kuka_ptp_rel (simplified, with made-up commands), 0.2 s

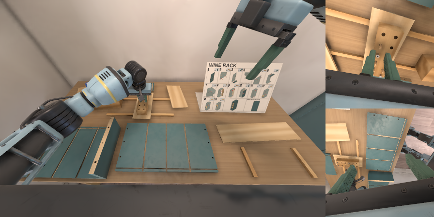R joints 126 39 -64 95 112 -114 -44, 462 -189 423, -6 17 -98, -94 -35 0, 108. L joints 94 17 -68 70 58 -90 47, 631 115 109, 17 0 -98, -1 100 0, 20. Torso joints 422. Base. Head 0 50. Camera 183 0 566, 64 0 -77, 0 -100 0

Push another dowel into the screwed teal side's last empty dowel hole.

L: PTP_REL {A1 -0.45, A2 -0.13, A3 -0.14, A4 -0.31, A5 -0.33, A6 0.53, A7 -0.09}
